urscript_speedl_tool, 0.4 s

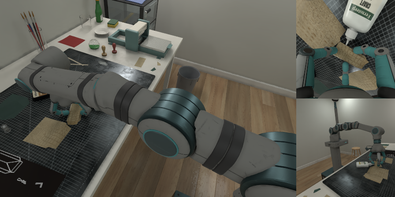R -272 604 492, -2 99 17, 8 17 -98, 56, tips 0 -38 171, 33 18 170, -33 18 170. Camera 1373, 6 72 69, 100 -8 0

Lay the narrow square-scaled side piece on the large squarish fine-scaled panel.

speedl(in_tool([-0.001, 0.001, 0.003, 0.00, 0.00, 0.00]), a=5)
rq_move(182)
set_thumb([0.000, 0.003, -0.006])
set_index([-0.002, -0.001, -0.004])
set_middle([0.003, -0.001, -0.003])
